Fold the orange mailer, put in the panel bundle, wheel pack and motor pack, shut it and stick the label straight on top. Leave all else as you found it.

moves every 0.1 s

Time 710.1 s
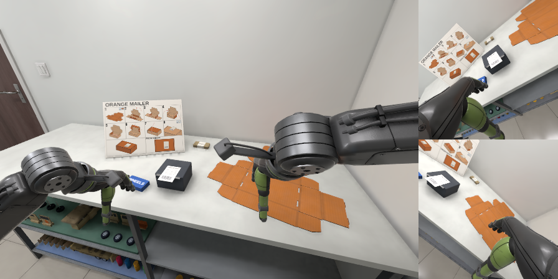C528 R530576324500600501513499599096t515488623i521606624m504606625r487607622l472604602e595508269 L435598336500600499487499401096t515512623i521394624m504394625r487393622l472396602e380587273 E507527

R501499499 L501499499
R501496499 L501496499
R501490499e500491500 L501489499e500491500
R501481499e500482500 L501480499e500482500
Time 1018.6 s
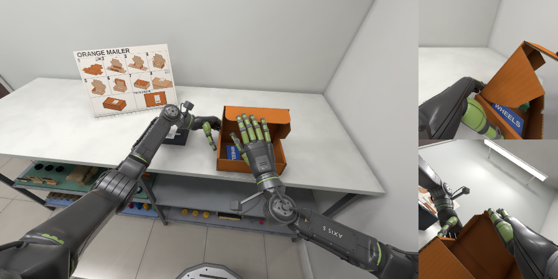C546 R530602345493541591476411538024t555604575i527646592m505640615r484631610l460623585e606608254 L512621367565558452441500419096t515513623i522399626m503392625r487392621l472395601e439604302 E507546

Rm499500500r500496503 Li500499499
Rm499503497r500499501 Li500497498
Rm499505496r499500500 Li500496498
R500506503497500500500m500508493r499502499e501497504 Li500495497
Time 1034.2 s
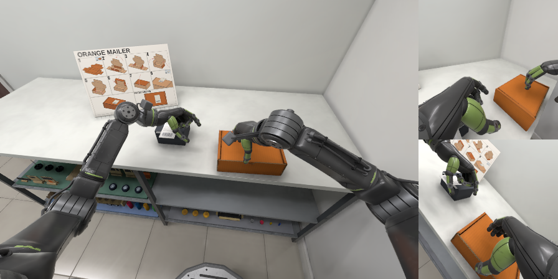C546 R527605342498600507476492597074t515501624i521592625m504588625r488593622l472594607e599587286 L483607362569570479455518413043t515492624i515414625m506456574r490460566l479461560e415608289 E507546

R523496506499484500500 L487498484514491502500t500486500i500512500
R524497507499483500500 L487499484514490502500t500488500i500511500
R523497507499483500500 L486499484514490503500t500491500i500512500
R522497506499483500500 L486498485514490502500t500492500i500505500
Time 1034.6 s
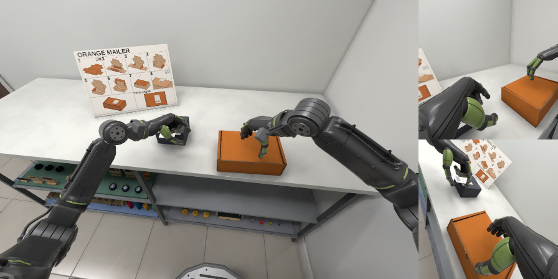C546 R537604345497600505452495587075t515501624i521592625m504592625r488593622l472594607e607583280 L477607356567574505467535412021t515478625i515429626m506456574r490460566l479461560e406614275 E507546

R522498506499483500500 L486499486514491502500t501498500i500506500
R523498507499483500500 L487500486514491503500i500502500
R523498507499483500500 L487499486515490503500t501493498i501510498m500500499r500500499l500500499
R523498506499483500500 L487499488515490502500t500499500i500502500m500500501r499500500l500501500
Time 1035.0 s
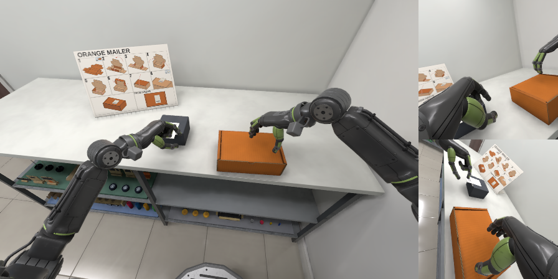C546 R547604348496600502431496572075t515501624i521592625m504592625r488593622l472594607e612581277 L471607352561573531478554419012t516473624i516436625m506456573r490460566l479461559e403618259 E507546

R523498506499483499500 L488500489514491502500t500492498i500508498m500500499r500500499l500500499
R522498507499483499500 L488500490514491502500t499501501i499497501m500500501r500500501l500500501
R522498507499483500500 L487500491514490503500
R522498506499483500500 L488501494514490503500
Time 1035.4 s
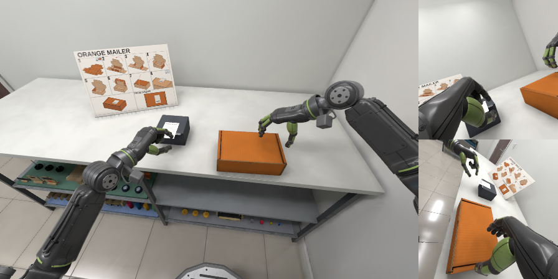C546 R556603351497600499416498555075t515501624i521592625m504592625r488593622l472594607e612579278 L465607349554567552486568428012t515472624i515434626m506456574r490460566l479461560e407623245 E507546

R522498506499483499500 L489501496515490502500
R522498507499483499500 L489501497515490502500
R522498507499483500500 L488501499514490503500
R522497506499483500500 L488501500514490503500
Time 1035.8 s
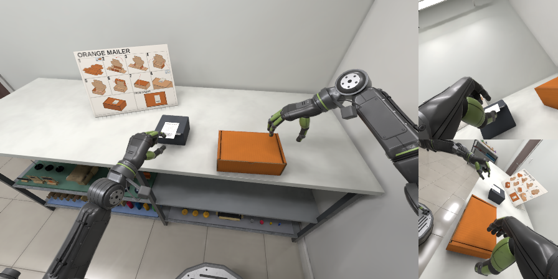C546 R566603354498600496405499531075t515501624i521592625m504592625r488593622l472594607e608576283 L460607349542554573493582443014t515473625i515433626m506456575r490460567l479461560e414627234 E507546

R520498505499484499500 L489501500513491502500
R512498503500490499500 L494500499508495501500r500500499
hold
hold
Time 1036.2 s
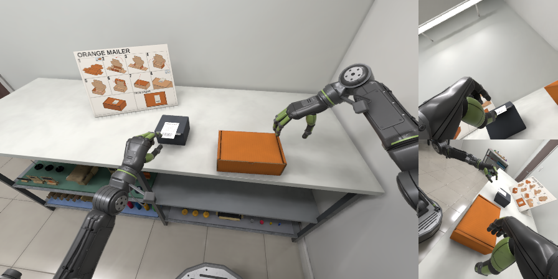C546 R571602356499600495401500516075t515501624i521592625m504592625r488593622l472594607e605573287 L457607349534545582495588453014t515474625i515433626m506456575r490460566l479461560e418628230 E507546

hold
hold
Le493497502
Le489496502
L499499499e489496502
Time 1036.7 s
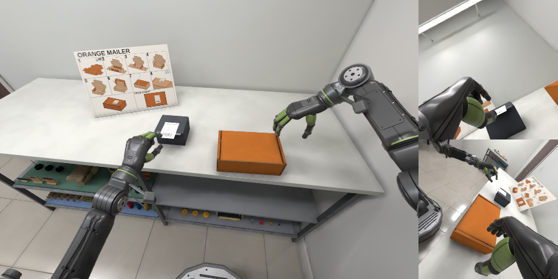C546 R571602356499600495401500516075t515501624i521592625m504592625r488593622l472594607e605573287 L457607350534546582495588453014t515474625i515433626m506456575r490460566l479461560e415627230 E507546

Le490496502
Le491496502
Le492496502
Le492496502
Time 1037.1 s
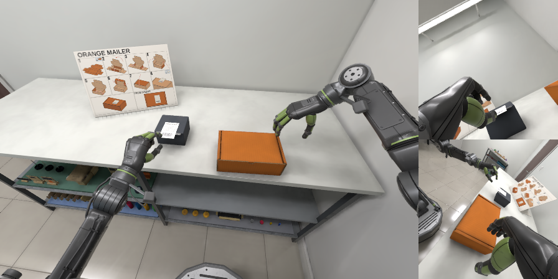C546 R571602356499600495401500516075t515501624i521592625m504592625r488593622l472594607e605573287 L457607350535546582495588453014t515474625i515433626m506456575r490460566l479461560e411625231 E507546

Le491496503
Le491496503
L500498499501500500500e490495503
L500498499e489494504
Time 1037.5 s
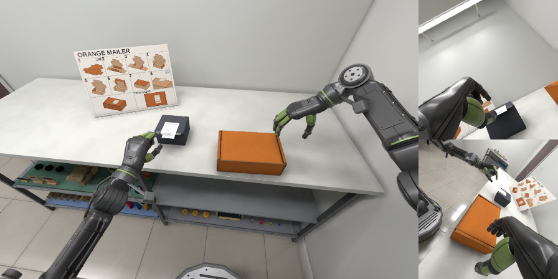C546 R571602356499600495401500516075t515501624i521592625m504592625r488593622l472594607e605573287 L457607349534545582495588453014t515474625i515433626m506456575r490460566l479461560e407623232 E507546

Le488494505
Re501497500 Le487493505
Le485490506
Le482488508
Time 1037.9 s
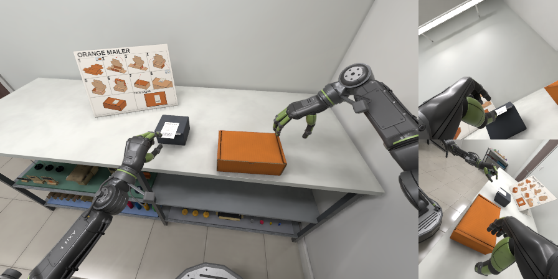C546 R571602356499600495401500516075t515501624i521592625m504592625r488593622l472594607e605572287 L457607349534545582495588453014t515474625i515433626m506456575r490460566l479461560e401620234 E507546

Le479485511
hold
L500498499e494495504
hold
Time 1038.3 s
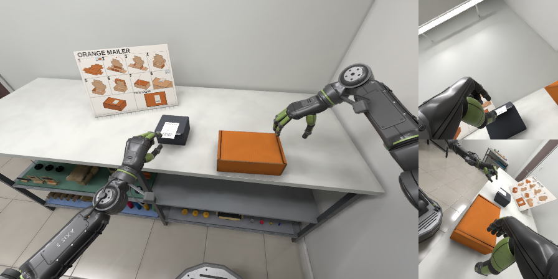C546 R571602356499600495401500516075t515501624i521592625m504592625r488593622l472594607e606572286 L457607349534545582495588453014t515474625i515433626m506456575r490460566l479461560e396615237 E507546

hold
hold
L501513510t500497499i500503499
L503526520500501500500t501489497i501511497m500500498r500500499l500500499
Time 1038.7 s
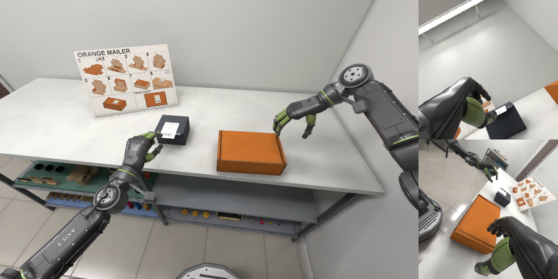C546 R571602356499600495401500516075t515501624i521592625m504592625r488593622l472594607e606572287 L457609351534545582495588453013t515473625i515434626m506456575r490460566l479461560e398618237 E507546

L504524524t500496500i500504500m500500499r500500501
L504514522500501500500t501489497i501510497m500500499r500500499
L503505521t500502501i500497501m500500501r500500501l501500500
L502500519
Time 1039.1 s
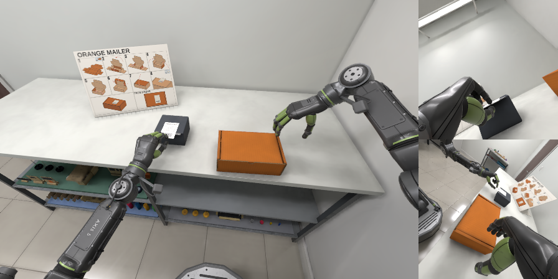C546 R571602356499600495401500516075t515501624i521592625m504592625r488593622l472594607e605572286 L458616360536545582495588453000t516463623i516443623m506456573r490460566l478461559e412626242 E507546

L500499511
L499499503
hold
Lt500501500
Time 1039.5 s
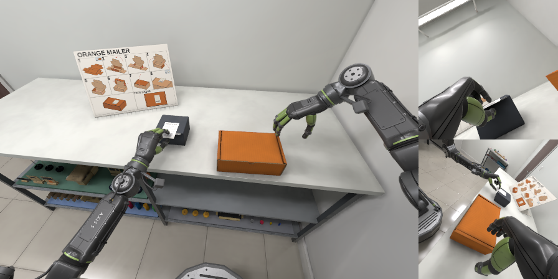C546 R571602355499600495401500516075t515501624i521592625m504592625r488593622l472594607e605572286 L459616365536545582495588454006t515468624i516438625m506456574r490460566l479461559e412626245 E507546

L500499499t500496500i500504500
hold
Lt500496500i500504500
Lt500496500i500504500
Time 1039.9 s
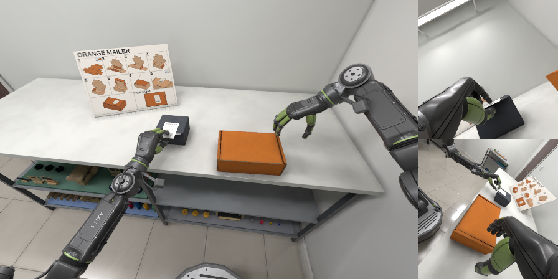C546 R571602356499600495401500516075t515501624i521592625m504592625r488593622l472594607e605572286 L459616365536545582495588453001t515465624i516441625m506456574r490460566l479461559e411626245 E507546

L500499499i500504500
Lt500496500i501505500
Lt500496500i501505500
Lt500496500i500500499
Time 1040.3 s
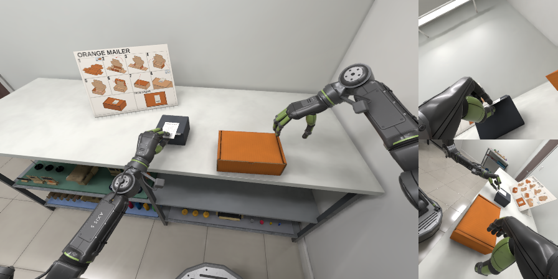C546 R571602356499600495401500516075t515501624i521592625m504592625r488593622l472594607e605572286 L459616365536545582495588454000t515462625i516445626m506456574r490460566l479461559e412626245 E507546

Lt500497500i500503499
Lt500495498i501508497m500500499r500500499
Lt500493497i502512497m500500497r500500497l500500497
hold
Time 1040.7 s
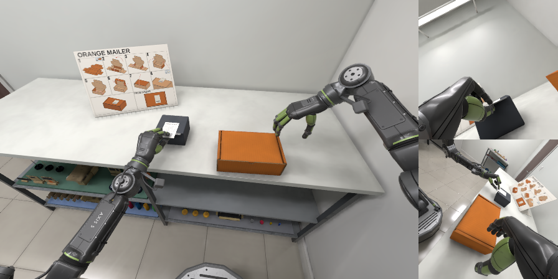C546 R571602356499600495401500516075t515501624i521592625m504592625r488593622l472594607e605572287 L459616365536545582495588454000t515460624i516445626m506456573r490460565l479461559e412626246 E507546

Li501510497m500500497r500500497
Lm500500497r500500497l501500498
Li502509497m500500497r500500497l501499498
Rt500505500i500494500m500495500r500495500l501492502 L500499500m500500497r500500497l500499498
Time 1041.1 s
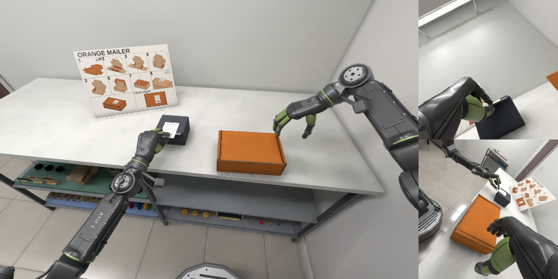C546 R571602356499600495401500516075t515501624i521592625m504592625r488593622l472594607e605572287 L459616365536545582495589454000t515460624i516446626m506456569r490460562l479461556e412626246 E507546

Rl501490502 L500492501m500500497r500500497l500500498
Rt500505500i500494500m500495500r500495500l500492501 L501484502m500500497r500499497l500500498e467479518
Rt500504500i500494500m500495500r500495500l500495500 L501476503e463473523
Rt500504500i500494500m500495500r500495500l500496500 L501470503m500499498l500499499e467472524
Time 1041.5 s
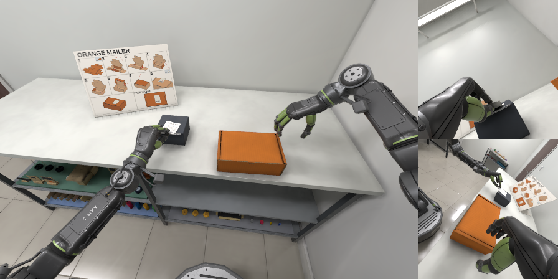C546 R571602356499600495401500516064t515507624i521585625m504586625r488587622l473584609e605572286 L459612366535545582495588453000t515459624i517448626m506456566r491460558l479460553e400618252 E507546

Rt500504500i500495500m500495500r500495500l500495500 L504469502i500506498r499499499e476475524
Rt500504500i500495500m500495500r500495500l500495500 L511472500501500500500t501497499i500504498m500499500r499498500e485481522
Rt500504500i500495500m500495500r499495500l500495500 L526482492502500500500i500504499m500501502r500499501l500500501e502496516
Rt500504500i500495500m500495500r499495500l500495500 L540491485503499500500m500501503r500500502l500500502e518512511
